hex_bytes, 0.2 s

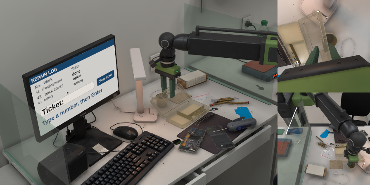R 81 944 1652, 0 100 0, -71 0 70, 36. Camera 1010, -3 49 87, 100 5 0

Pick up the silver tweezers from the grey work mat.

7FF801795800800800AD0
